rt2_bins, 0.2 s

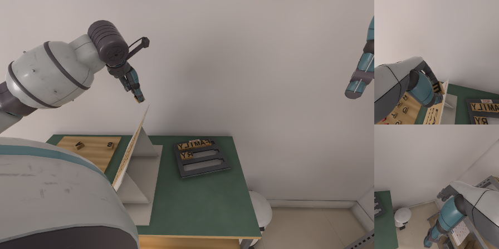R 596 76 1374, 0 0 -100, 100 0 0, 119, tips 21 -14 152, 30 130 154, 6 130 155. L 416 662 1172, 25 -13 -96, -12 -99 11, 19, tips 21 -32 153, 23 -87 154, 9 -56 78. Base. Camera 152 65 1494, 53 60 -60, 75 -66 0

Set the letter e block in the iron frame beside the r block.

0 128 128 128 128 128 128 0 128 128 128 128 128 128 128 128 128 152 100 113 132 127 119 247 128 128 128 128 128 128 128 128 128 128 128 128
